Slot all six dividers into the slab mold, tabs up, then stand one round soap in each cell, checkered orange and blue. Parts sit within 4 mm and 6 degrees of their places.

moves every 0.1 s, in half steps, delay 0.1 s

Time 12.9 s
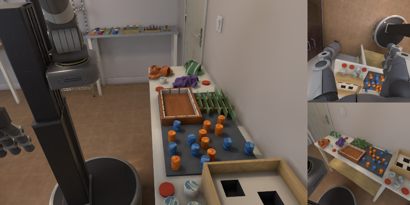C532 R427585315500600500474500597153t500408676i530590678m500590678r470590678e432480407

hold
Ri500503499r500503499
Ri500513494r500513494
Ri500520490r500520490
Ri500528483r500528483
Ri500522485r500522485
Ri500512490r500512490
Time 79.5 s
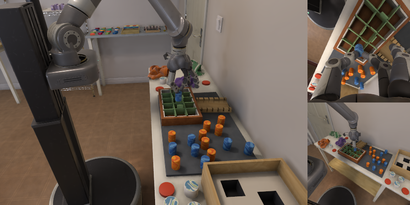C532 R532621473501600499577500564009t500487676i530595676m500519679r470595676e466485508

R506514555503482500500e497508517
R504510526e500506507
R502502506
hold
R500500500500500500500
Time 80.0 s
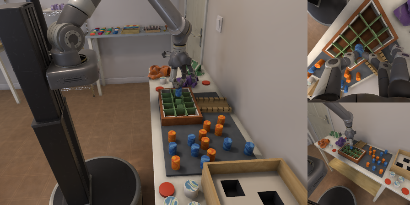C532 R533623483500600500568500573009t500487676i530595677m500519679r470595676e465486510

R500506500
R500536500
R499566498
R499566498
R500546500
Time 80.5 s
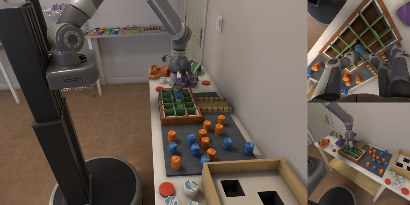C532 R533632483500600500568500573009t500487676i530595677m500519679r470595676e472492511

R499526498
R498516501
R500508500t500509495i500508496m500481492r500508496
R500504500t500500498i500517491m500491497r500520489
Rt500493500i500528482m500499500r500522487
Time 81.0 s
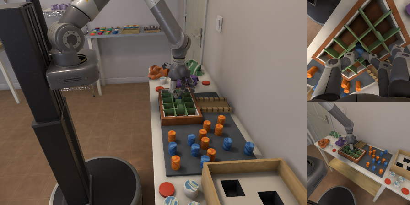C532 R533638483500600500568500573009t500487676i530598675m500519678r470599674e474495511

Rt500492500r500520487
Rt500493500i500512491m500502500r500513489
R499500498t500496500i500505495r500508493
Rt500499500m500501500
hold
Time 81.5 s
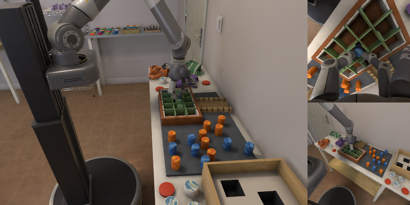C532 R533638483500600500568500573017t500479676i530623659m500518678r470623658e474495511

R500498500
R500482500
R502466496t500496500m500505500
R512464479t500488500m500513500
R524474455t500488500m500512500e509498486
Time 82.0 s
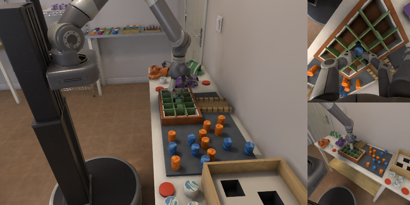C532 R533634482501600500568499573020t500477676i530624657m500521678r470624657e472492509

R538486433
R546496417500498500500
R549500407500496500500
R549500407500496500500
R549498407e545528453
